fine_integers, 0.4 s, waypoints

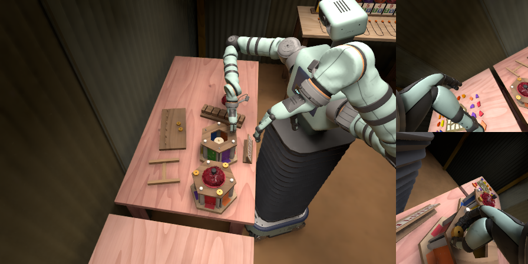R 334 -112 1022, -1 -1 -100, 34 94 -2, 19, tips 12 24 104, 21 55 105, 5 56 105. L 421 343 1529, 0 0 -100, -100 0 0, 81, tips 13 10 103, 18 -89 104, 3 -90 105. Base. Camera 685 683 1987, -13 -64 -76, -97 24 -3
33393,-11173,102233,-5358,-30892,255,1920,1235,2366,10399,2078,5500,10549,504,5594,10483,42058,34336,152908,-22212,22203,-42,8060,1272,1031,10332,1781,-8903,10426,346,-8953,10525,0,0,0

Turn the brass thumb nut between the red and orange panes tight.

33525,-11158,102289,-18052,-25683,74,438,1397,3252,10196,1943,4850,10377,498,5126,10328,42062,34264,152914,-22218,22205,-33,8060,1272,1031,10332,1781,-8903,10426,346,-8953,10525,-5,-20,-1
